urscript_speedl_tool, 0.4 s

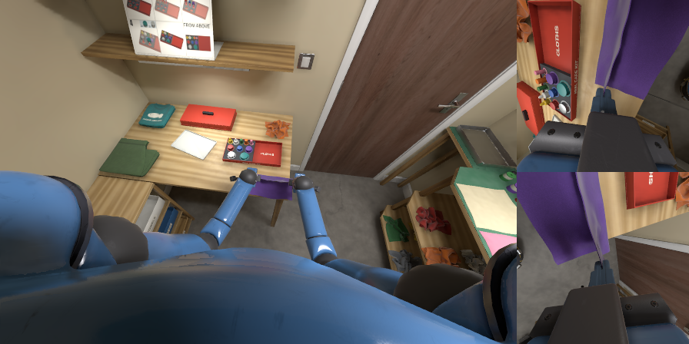R 204 845 428, 7 87 48, 11 -49 87, 2. L -29 845 460, 7 87 48, -12 49 -86, 2. Base. Camera 936, 0 86 51, 100 0 0

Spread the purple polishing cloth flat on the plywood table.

speedl(in_tool([-0.001, -0.005, -0.001, -0.03, 0.00, 0.00]), a=5) # right
rq_move(255) # right
speedl(in_tool([0.001, 0.005, 0.000, 0.03, 0.01, -0.01]), a=5) # left
rq_move(255) # left
set_base([0.000, 0.000, 0.000])
